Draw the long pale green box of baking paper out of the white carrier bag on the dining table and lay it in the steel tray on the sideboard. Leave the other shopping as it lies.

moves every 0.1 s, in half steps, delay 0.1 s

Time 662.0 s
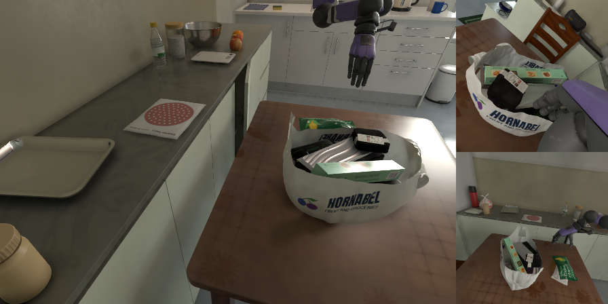C538 R616586469500600501471501404093t515490622i521603619m504605623r487605619l472601598e607551562

hold
B504500500
B513500500
B526500500
B540500499
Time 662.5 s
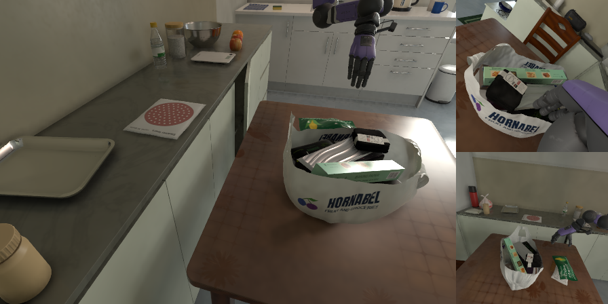C538 R615586465500600501471501404093t515490622i521603619m504605623r487605619l472601598e605551557

B551500499
B559500499
B564500499
B566500499
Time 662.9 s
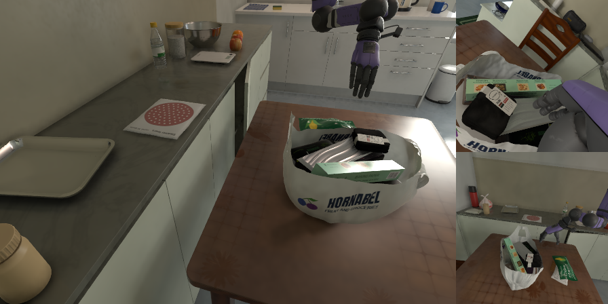C538 R607586438500600501471501404093t515490622i521603619m504605623r487605619l472601598e598551534

B565500499
B560500499
B553501500
B543501500
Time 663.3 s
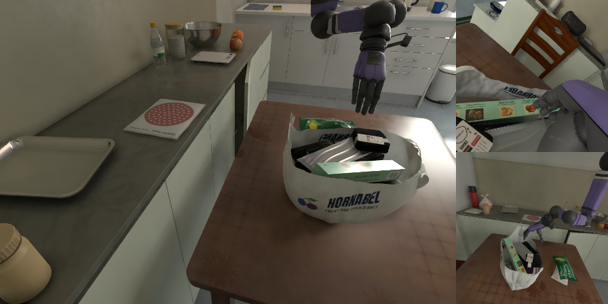C538 R600586415500600501471501404093t515490622i521603619m504605623r487605619l472601598e591551510

B532500500
B518499499
hold
hold
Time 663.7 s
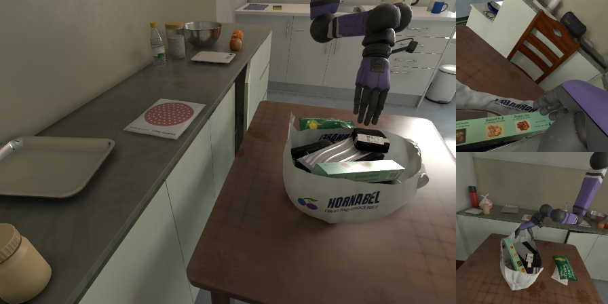C538 R597586408500600501470501404093t515490622i521603619m504605623r487605619l472601598e588551501

hold
hold
hold
R494500487498494501500t500502500i500498501m500498500r500498500l500498501
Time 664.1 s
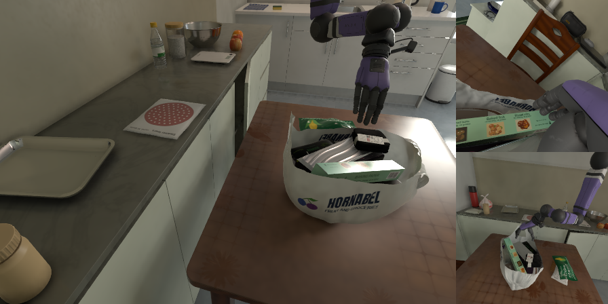C538 R597586408500600501471501404093t515490622i521603619m504605623r487605619l472601598e588551501

R487500473498488501500t500511500i500490503m500489500r500489500l500492504
R482504460498480501500t500512500i500489503m500488500r500488500
R482506452498476501500t500511500i500489503m500488500r500489500
R479512452499474503500t500511500i500489502m500488500r500490500l501494502
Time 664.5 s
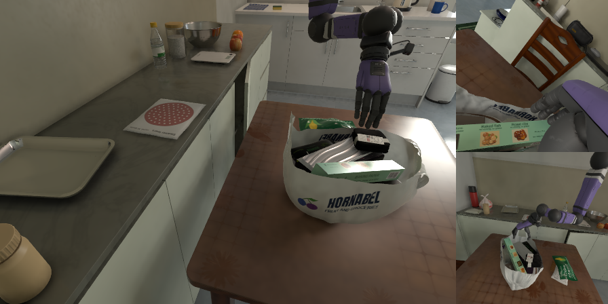C538 R594587401499600500483500401077t515501622i521593622m504593623r488594620l472594602e586552502

R481514451501472502500t500507500i500498500m500499500r500495500l501495502
R481516451501472502500t500501500i500499500m500498500r500499500l500502499
R481520455501474502500t500501500i500498500m500497500r500497500l500497501
R483526459502474499500l500499500
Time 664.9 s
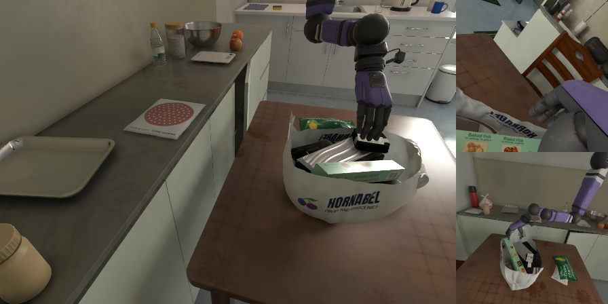C538 R589591390496600502505502400066t515507622i521588623m504587623r488588620l472591603e582551499

R484530460503474498500t500503500l500496502
R485532465506472494500t500508499i500494500m500498499l500497501
R487534473507472489500t500500499i500499500m500499500l500503499
R486532485509472485500t500505500i500497500m500498500l500499500
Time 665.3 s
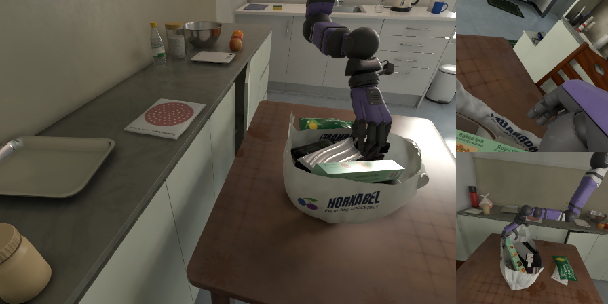C538 R587597384499600505522505403057t515512622i521583623m504585623r488586620l472588604e577549489

R491528496510474482500t500498500i500502500m500501500l500498501
R493518504509482485500m500501500l500497501
R495510508507488489500t500498500l500498501
R499504506505492492500
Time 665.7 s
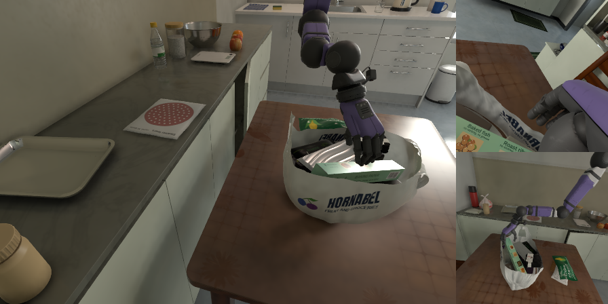C538 R585601385509599512537508408060t515510622i521585623m504585623r488586620l472587605e571545480

hold
hold
hold
hold
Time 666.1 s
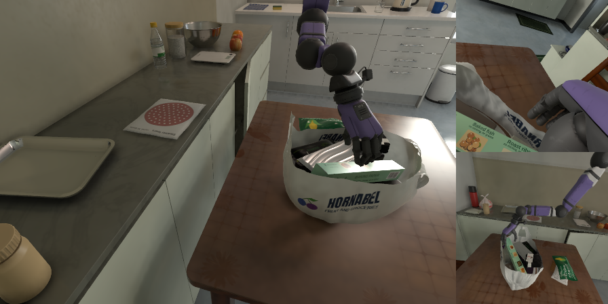C538 R585601385510599513538508408060t515510622i521585623m504585623r488586620l472586605e570545479

hold
R498516504
R496534505
R493552507499500498500
R493560504
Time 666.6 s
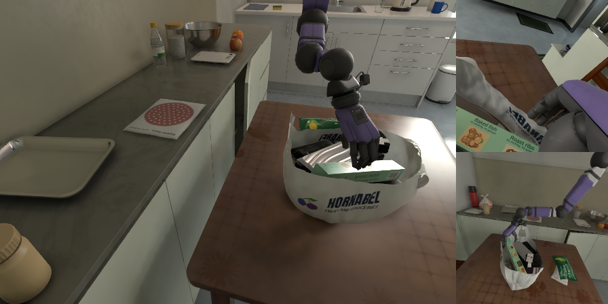C538 R585607386510599513538508408060t515510622i521585623m504585623r488586620l472586605e571545480

R495558503
R500548500
R499536498
R500528500t500502500i500498500m500498500r500497500l500498501
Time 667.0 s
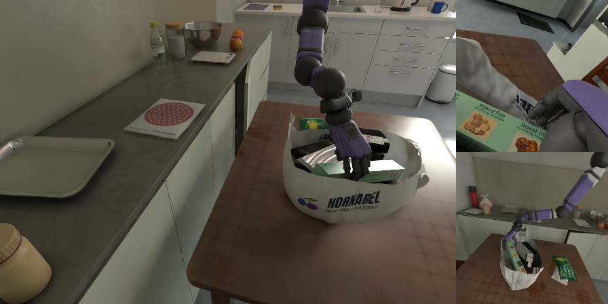C538 R584619386511599513538508408060t515510622i521585623m504585623r488586620l472586605e571545480

R501514497t500506500i500497500
R502504496t500503500m500497500r500498500l500497501
R503500493t500503500i500498500m500499500r500497500l500497501
R504502495t501512498i500493500m500496499r500495500l500496501
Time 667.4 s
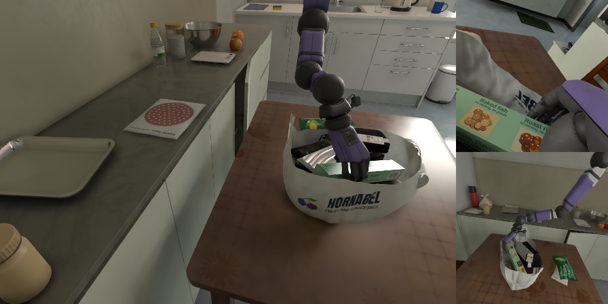C538 R584620386511599513538508408054t515513622i521582623m504583623r488583620l472583606e571545479

R501500494t502523495i499488499m500494499
Rt502526494i499487499m500493499
Rt500515497i500490499r500498500
Rt500515497i500489499m500495500r500496500l501498500
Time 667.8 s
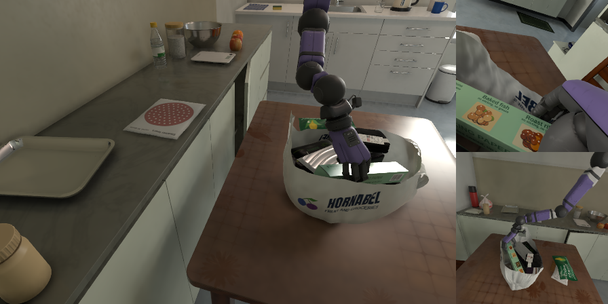C538 R585620385511599513538508408044t516520622i521579623m504579622r488579620l472581607e571545479

Rt500522493i500485498m500493499
Rt500524493r500495499
Rt501527492i500482498m500491499r500495499l500494501
hold
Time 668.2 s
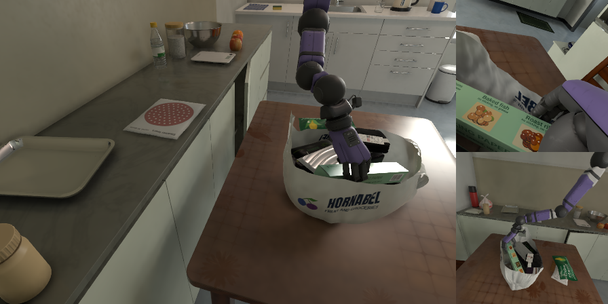C538 R585620385511599512538508408043t516520622i521578623m504578623r487577620l473579607e571545479

Rm500491498
Rt500528491l500498500
hold
R501494502
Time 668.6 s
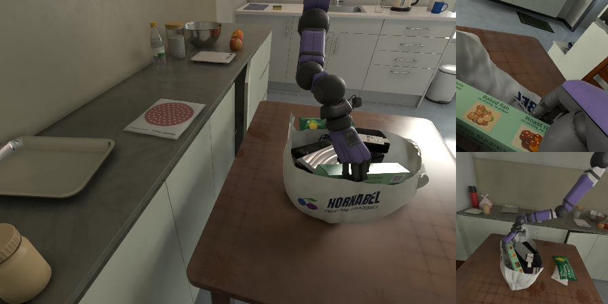C538 R585620385511599512538507408043t517519622i521577623m504577623r487576619l472575607e571545479

R504482502
R506470501499498503500
R506466501
R500464500498498504500
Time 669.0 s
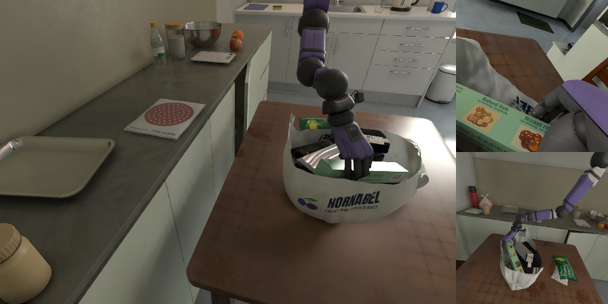C538 R585615385509599512539508408043t517519622i521577623m504577622r487576619l472575607e572545480

R491464496
R479460490499500503500
R462452481499502503500
R447442477497504502500t499528490l501500500
